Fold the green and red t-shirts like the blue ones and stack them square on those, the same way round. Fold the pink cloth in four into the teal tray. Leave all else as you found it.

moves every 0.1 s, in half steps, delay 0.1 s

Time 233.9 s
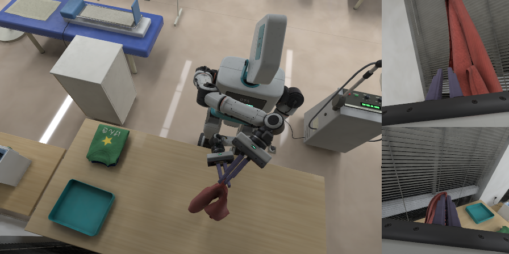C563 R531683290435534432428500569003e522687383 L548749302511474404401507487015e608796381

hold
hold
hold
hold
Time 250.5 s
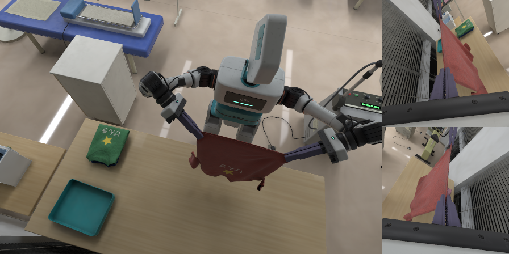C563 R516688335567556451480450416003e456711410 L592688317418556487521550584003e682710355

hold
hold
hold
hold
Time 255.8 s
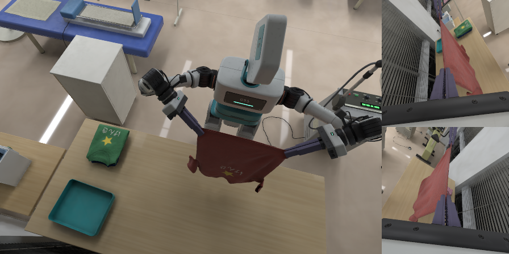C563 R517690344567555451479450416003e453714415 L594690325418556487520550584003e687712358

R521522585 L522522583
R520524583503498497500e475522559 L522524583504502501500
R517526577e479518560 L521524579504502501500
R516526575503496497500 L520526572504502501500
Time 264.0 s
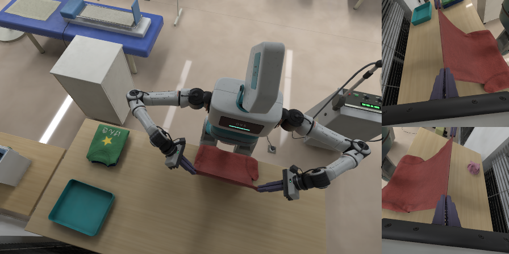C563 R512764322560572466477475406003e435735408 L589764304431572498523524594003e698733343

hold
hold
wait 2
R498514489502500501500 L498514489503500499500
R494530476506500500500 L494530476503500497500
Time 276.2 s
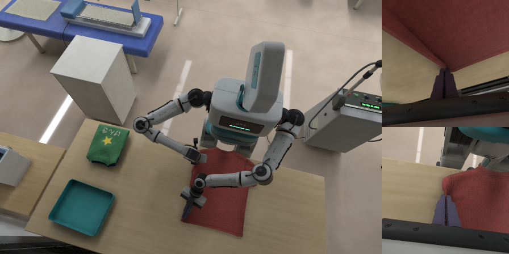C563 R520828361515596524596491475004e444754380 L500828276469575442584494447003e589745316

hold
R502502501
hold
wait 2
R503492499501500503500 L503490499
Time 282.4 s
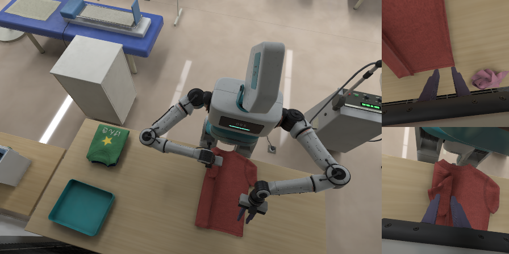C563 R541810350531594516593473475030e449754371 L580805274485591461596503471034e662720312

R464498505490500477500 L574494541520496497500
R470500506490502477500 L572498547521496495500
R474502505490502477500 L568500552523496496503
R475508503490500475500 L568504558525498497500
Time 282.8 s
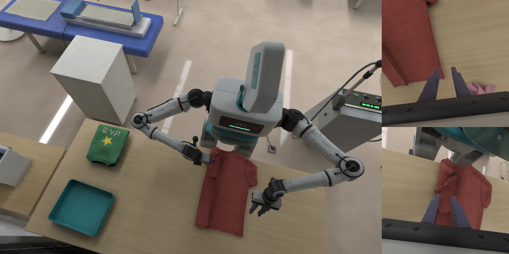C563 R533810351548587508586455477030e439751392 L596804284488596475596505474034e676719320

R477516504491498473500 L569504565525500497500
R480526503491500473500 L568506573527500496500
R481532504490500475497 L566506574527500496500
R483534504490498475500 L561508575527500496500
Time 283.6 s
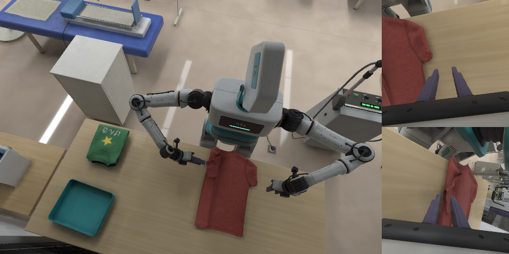C563 R526821352577563498563423486027e437748412 L622806313492599513597511478037e694725338

R516512498 L522508536511500500500
R525510497500500500500 L518506531508500501500
R533508498 L515506527508500501500
R531506497 L509506521506498500500
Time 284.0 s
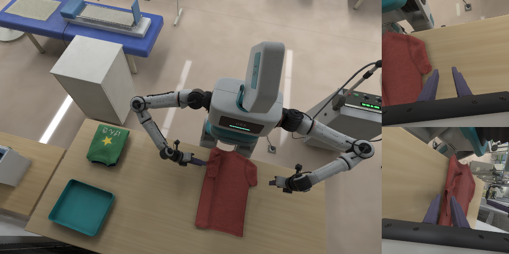C563 R530823352579561498560421487027e438752409 L626808321492597521597513478037e697728343

R526502495 L504504512504498500500
R514500497 L502502505
R505500498
hold
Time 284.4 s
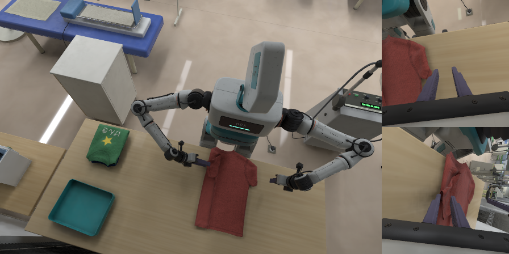C563 R535824351579561498560421487027e438754407 L627808323491597523597514480037e698728343

R500500500
R500500500500500500494
hold
R502500501500500500487
R504500500
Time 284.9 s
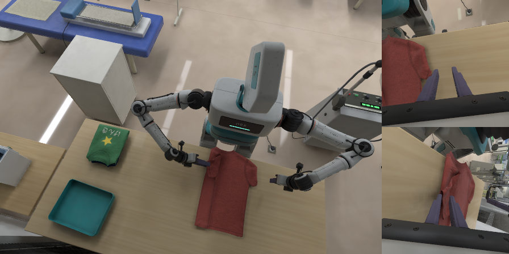C563 R535824351579561498560421487014e438754407 L627808323491597523597514480037e698728343

R504498500500500500495
R503498499
R503500499500500500495
R503500499
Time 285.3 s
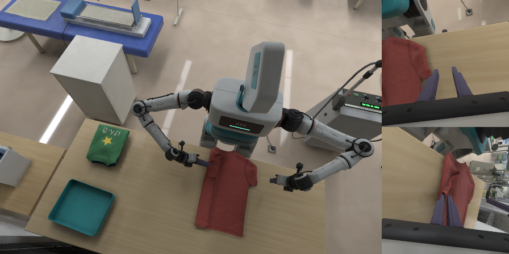C563 R536824351579561498560421487002e438754407 L627808323491597523597514480037e698728343

R503498499
R503498499
hold
hold
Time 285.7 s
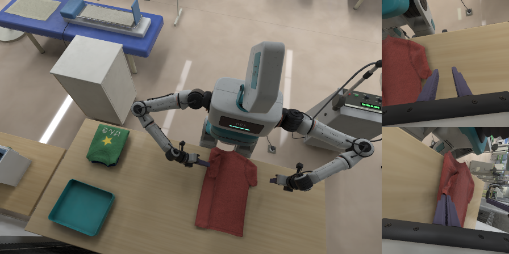C563 R536823350579561498560421487002e438755406 L627808323491597523597514480037e698728343

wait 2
R502494501502502507500
R504488500503504514500
R507482498505504519500
R511478498507504522500e500490468
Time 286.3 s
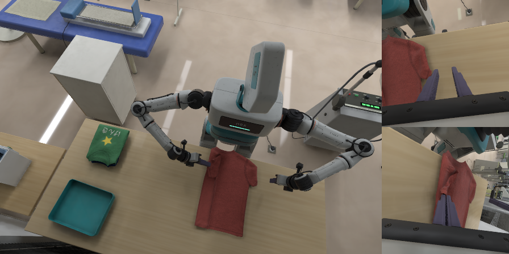C563 R537821350573568497567427484002e438753405 L627808323491597523597514480037e698728343

R519478496508504524500
R526478495510504525500
R534480494511506528500
R540484492510506530500
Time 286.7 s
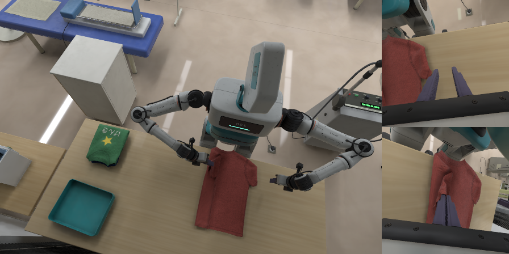C563 R542816349559581500579443478002e441755391 L627808323491597523597513480037e698728343

R545490489510506530500
R549494489512506530500
R552502488512506530500
R552508488513506528500
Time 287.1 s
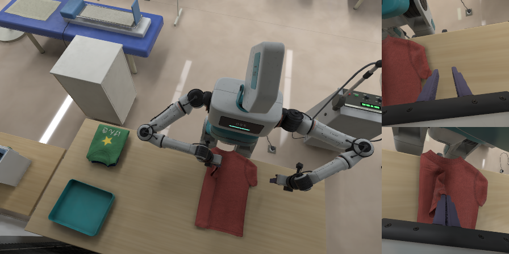C563 R553815347539592505589464470002e455758365 L627808323492597523597513480037e698728343

R549516491513506528500
R544520491513506527500
R537524493513504527500
R530526494512502524500
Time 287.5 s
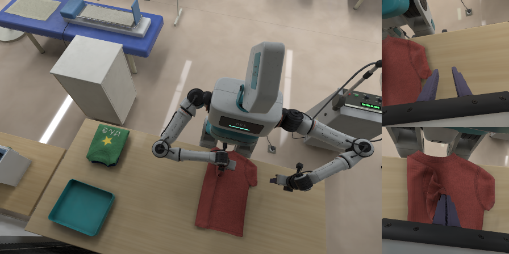C563 R562819345519597514593487464002e475759347 L627808323492597523597513480037e698728343

R520526497511502521500
R514526497510504519500
R509522499511502517500
R504518500509502514500
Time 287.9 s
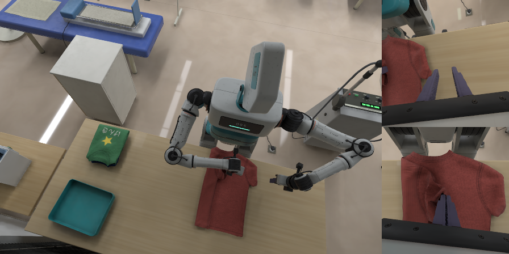C563 R566825344504597522593504462002e489760341 L627808323491597523597513480037e698728343

R503510499
hold
hold
hold
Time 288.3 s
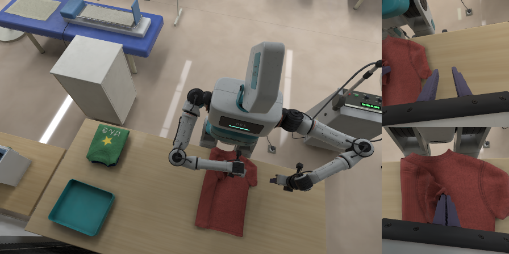C563 R566826344502597524592508462002e491760340 L627808323491597523597514480037e698728343

R500500500500500500510
R500500500499500502505
R503500499499500502511
R505500498
R508500497501500498514
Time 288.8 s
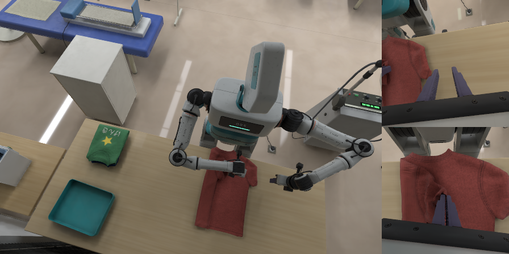C563 R567826344501597524592508462013e492760340 L627808323491597523597514480037e698728343

R513500494
R520500493497500497500
R528502489496502494500
R530502488495502492500
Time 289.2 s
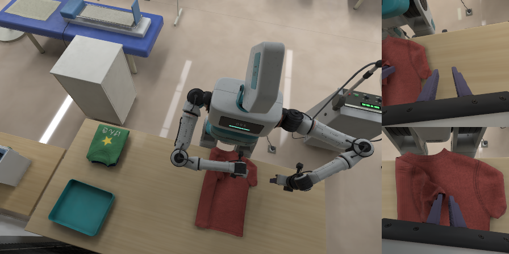C563 R571826342504597522592506461018e494761339 L627808323491597523597514480037e698728343

R532500484495502492500
R527496480491498495505
R520486476484492498500
R512470468478486500510
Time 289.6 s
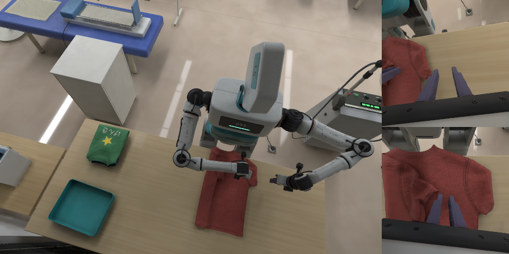C563 R577825338507599515593499463018e497759338 L627809323491597523597514480037e698728343

R505452459478482502500
R502446456478482500509
R499450463483486500500
R497466475489492500500
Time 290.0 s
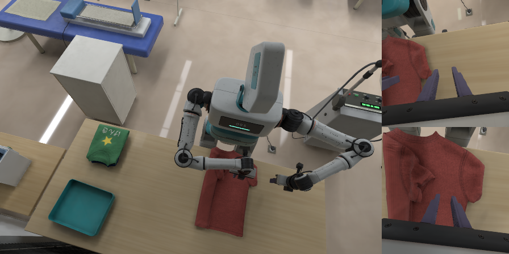C563 R577814329506600500597495475030e499751335 L627809323491597523597514480037e698728343

R500484489
R499496497499500502500
hold
hold
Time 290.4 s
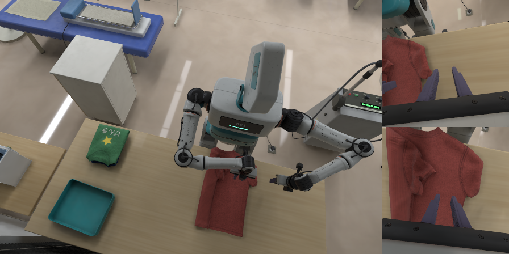C563 R577812328505600499597495477030e499749335 L627808323491597523597514480037e698728343

R482502514504498500497
R461504530508496501490
R442508546513494501500
R430510554516492502485
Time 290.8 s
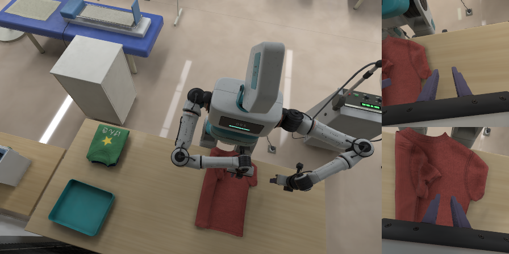C563 R570813334505600504598496479020e491750337 L627808323491597523597514480037e698728343

R430512554516492502500
R435514552516492502500
R442518546516490504500
R446522541512490507500
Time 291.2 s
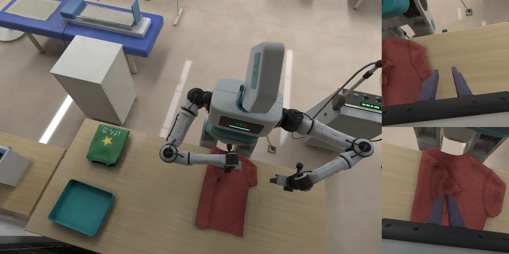C563 R555816345503599516599500485014e479753343 L627808323491597523597514480037e698728343

R454526536510492508500
R463528531510492508497
R478530517506494507497
R496530505505496504500
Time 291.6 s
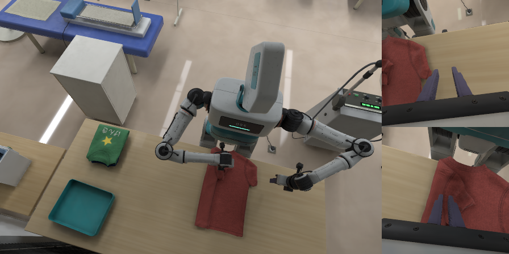C563 R547822351496597522599506491014e475755346 L627808323491597523597514480037e698728343

R512524496501498503497
R522518493
R528510489
R532504484
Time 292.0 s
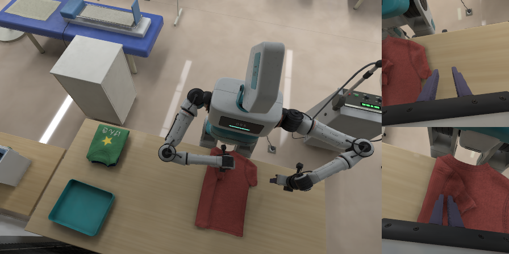C563 R551827350495597523599507492011e480758344 L627808323491597523597513480037e698728343

R535502481
R537502482
R539500481
R539500481
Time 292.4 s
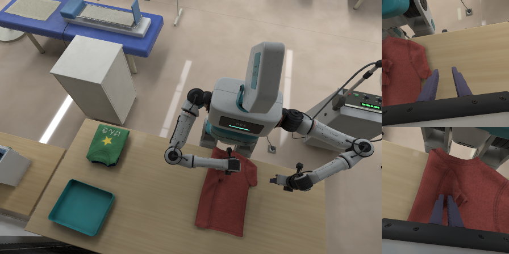C563 R559827346495597523599507492011e488758340 L627808323491597523597513480037e698728343

R539500481
R539500481
R539500481
R539500483
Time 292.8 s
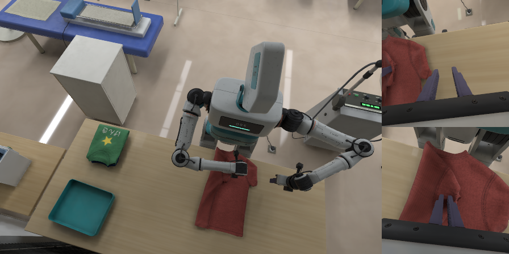C563 R568827342495597523599507492011e497758338 L627808323491597523597513480037e698728343

R536500484
R529500481498500499506
R520496476488498498500
R511490466478496496511
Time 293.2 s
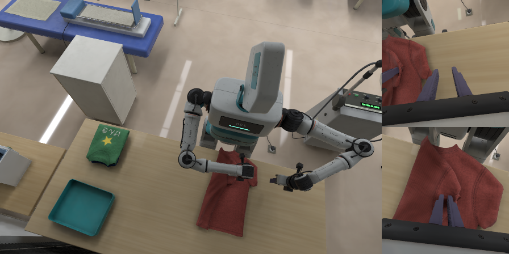C563 R574827338495598520600506493011e503757336 L627809323491597523597513480037e698728343

R505478455472496496500
R500468444469496497517
R497456437467496496500
R494450433469496497500
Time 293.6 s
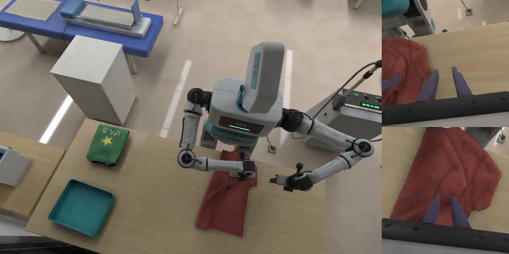C563 R574820326498600497600502495028e501750335 L627809323491597523597514480037e698728343

R491454441475496497500e486472497
R494466455482496497500
R496482477490498498500
R498494493496500500503
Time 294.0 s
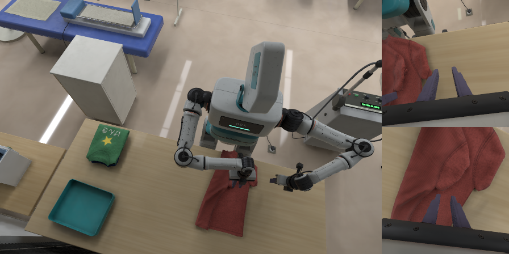C563 R573812316500599483600499497028e498746334 L627808323491597523597514480037e698728343

hold
hold
hold
hold
R504500506504506500500
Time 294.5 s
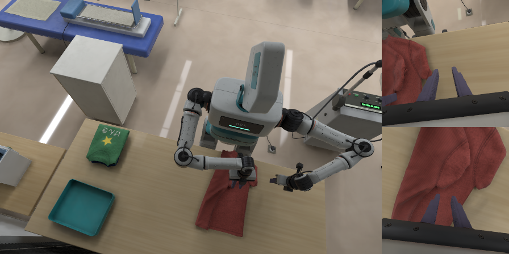C563 R573812316500598482600500497031e498745334 L627808323491597523597514480037e698728343

R509502514507512498500
R514504520511518498500
R516506525513524499500
R517508528515528499500
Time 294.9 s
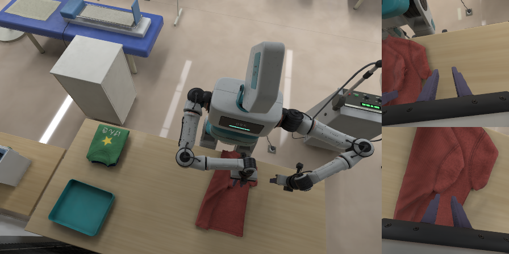C563 R576813320499599490599500484031e502747334 L627808323491597523597513480037e698728343

R516510530515528499500
R515512529516528498500
R515514529516528498503
R513516528514526497500
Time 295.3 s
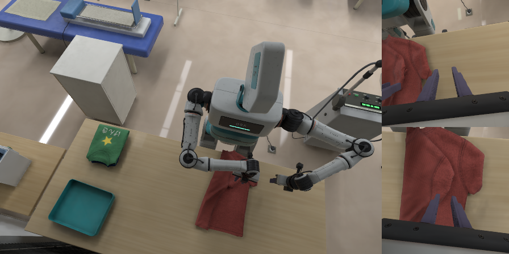C563 R579816327499600502593502463031e505751335 L627808323491597523597513480037e698728343

R510518530513526499500
R508526529513526499500
R510532530512522496500
R507534520508516497500
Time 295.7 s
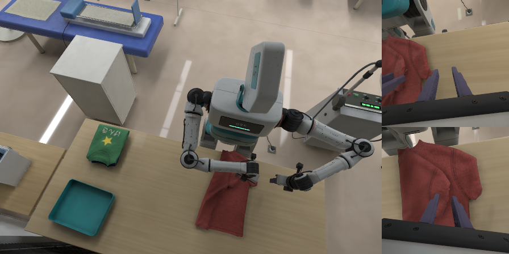C563 R581821333502599512584505447034e505757336 L627808323491597523597514480037e698728343

R503530510505510498500
R501526503503506499500
R500522500
R500514500
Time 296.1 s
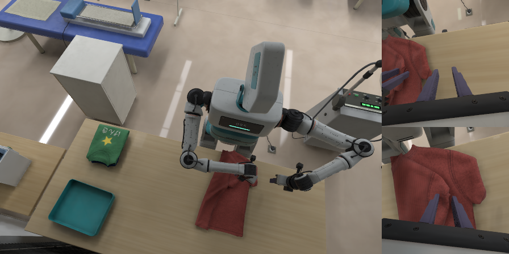C563 R582827334504599514581505442034e505760337 L627808323491597523597514480037e698728343

R500508500500500500493
R497506501
R497502501500498500487
R497500503
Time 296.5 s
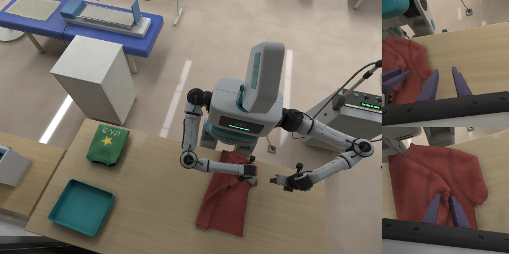C563 R581828335504599514582505443021e505761338 L627808323491597523597514480037e698728343

R497500503500500500490
R495500502500500500490
R495500502500500500497
R497500503
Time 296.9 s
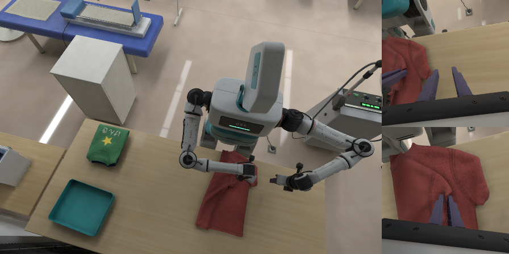C563 R580828335504599514582505443007e504761338 L627808323491597523597514480037e698728343

R497502503500500500495
R497502503
R497502503
hold
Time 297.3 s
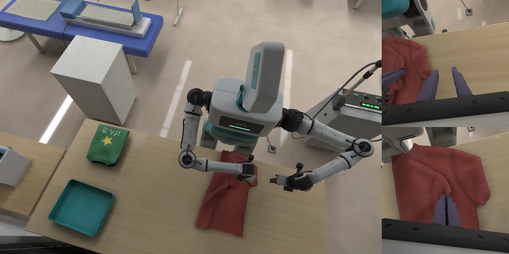C563 R580828336504599514582505443004e503761338 L627808323491597523597514480037e698728343

hold
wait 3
R497490501501498498500
R492476503e487498501
R487464506500496496500
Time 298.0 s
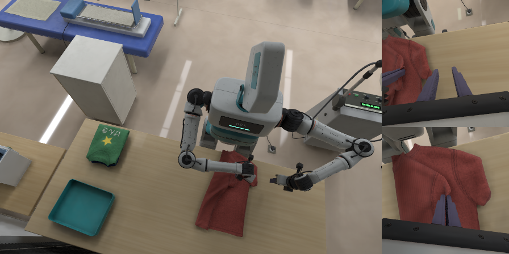C563 R579826336505599514582504443004e501761338 L627809323491597523597514480037e698728343

R482456508500494494500
R477454508501492492500
R473456509500492494500
R467458513500492494500
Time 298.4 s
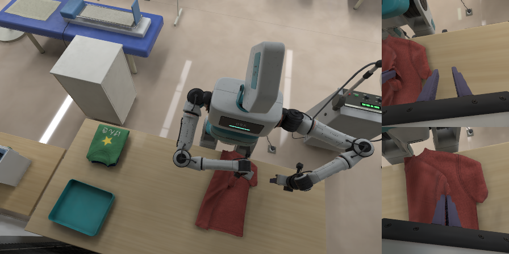C563 R575817338509599514585500447004e494757338 L627808323491597523597514480037e698728343

R459460517501492492500
R450462517503494493500
R448464519502494494500
R445470520500492494500
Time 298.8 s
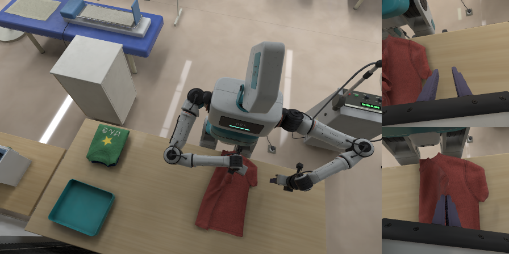C563 R565808341514598515587495451004e481755342 L627808323491597523597514480037e698728343

R443480521501492492500
R442490523503492493500
R444498523502492494500
R444502523500492494500
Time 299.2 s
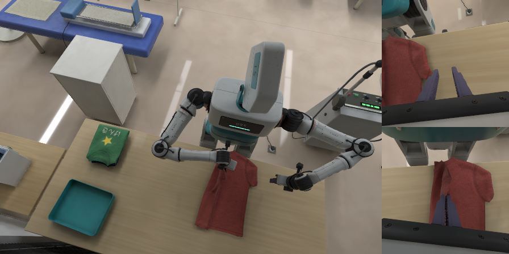C563 R553804346519597516589490456004e466754351 L627808323491597523597514480037e698728343

R441504525500492494500
R441506526501494492500
R441508525500494494500
R447510520500494494500
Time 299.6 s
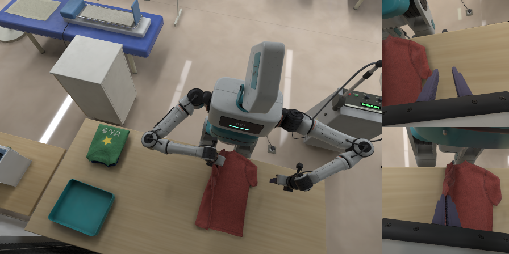C563 R540805351524596517590485460004e453754365 L627808323491597523597514480037e698728343

R454512519498494493500
R457520518498496493500
R459526517498498493500
R469524514498498495500
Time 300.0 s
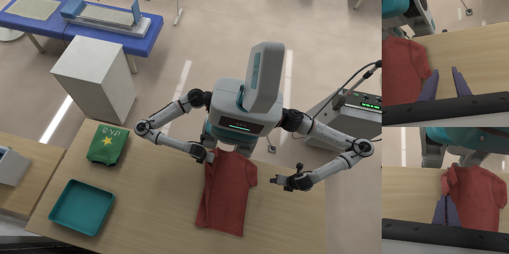C563 R530809355528594517591479464004e444754381 L627808323491597523597514480037e698728343

R479520509499498497500
R490512503499498497500
hold
hold
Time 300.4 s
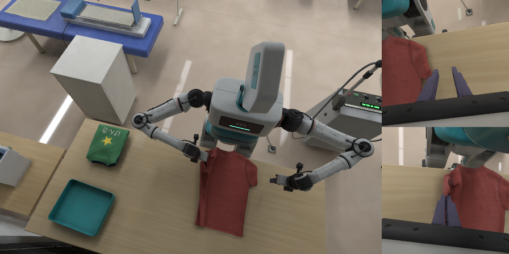C563 R526813357531594516591476465004e442753386 L627808323491597523597514480037e698728343

hold
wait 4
L499500497
R495502502 L487498484494502500500
R490504503 L472494466487504499500
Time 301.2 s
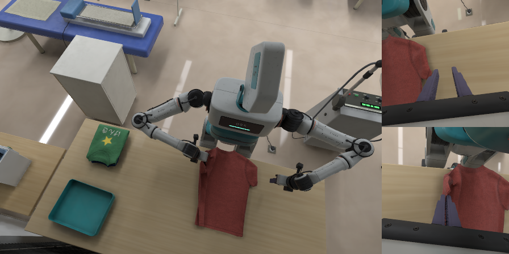C563 R526813357531594516591476465004e442753386 L627808323491597523597513479037e697728342

R483508504501500498500 L459490446481504499500
R479510505499502497500 L445488432475504499500e455470444
R477510504499502497500 L437488429473506498500
R479510505499500497500 L435488430473506498497
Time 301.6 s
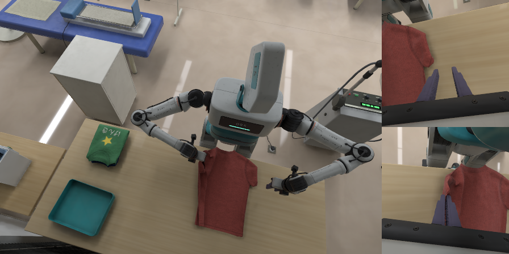C563 R522814358532593516590475464004e440752392 L617806310493599508596509474037e688722331

R481510504 L433492434472506500500
R483510504499500497500 L432494437472506500497
R484510502 L428496442474506501500
R486508503 L426498446475508503500e439486459
